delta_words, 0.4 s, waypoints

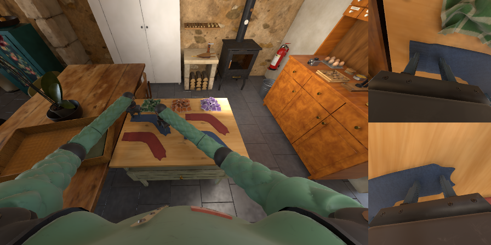R -154 813 609, 0 100 1, 59 0 -81, 49. L -409 812 735, 0 100 0, 100 0 1, 49. Base. Head 0 50. Camera 1609, 0 77 64, 100 0 0

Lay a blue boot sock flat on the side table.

R down 1 L down 2 B500500500
